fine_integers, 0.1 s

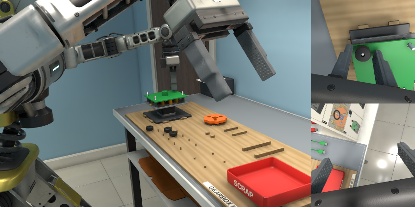R 470 -514 289, 37 -41 -83, -74 -67 0, 110. L 477 280 109, 0 0 -100, -6 -100 0, 34. Base. Camera 328 -906 378, 6 96 -27, 99 -8 -8
46992,-51362,28894,25592,-11370,7750,11000,47687,28034,10851,31376,-999,-20,3441,0,0,0

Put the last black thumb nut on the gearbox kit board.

47001,-51362,28865,25623,-11351,7715,11000,47707,28025,10804,30047,-9106,-28,3441,-1,-1,0
